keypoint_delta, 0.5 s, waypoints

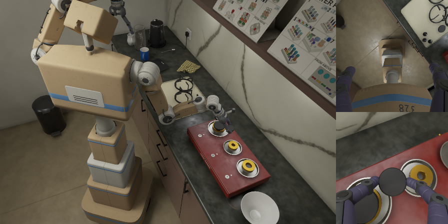R 408 1156 1006, 57 82 -4, -7 1 -100, 43, tips 0 -29 146, 0 31 146. L -258 736 1370, 0 100 0, 97 0 -23, 126, tips 0 75 146, 0 -74 147. Base. Camera 1333, 2 72 70, 100 -3 0

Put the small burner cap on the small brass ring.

R518531427502500475498499505t500515496i500477493 L500500500500500499500500499 B500500500
